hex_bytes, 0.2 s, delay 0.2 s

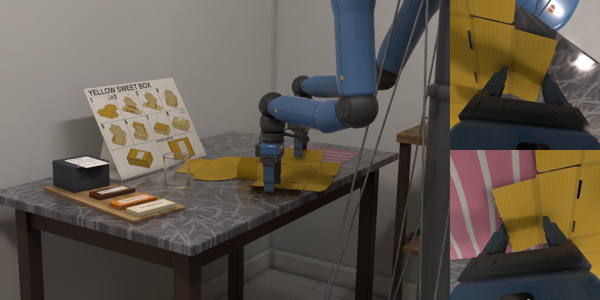R 261 495 2284, -1 100 -4, -29 -5 -96, 71. L 136 497 1867, 2 100 4, -29 4 -96, 71. Base. Camera 1271, 0 21 98, 100 -1 0

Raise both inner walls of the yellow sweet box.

8048EC6A08008008004118097126A1800800800400800800800
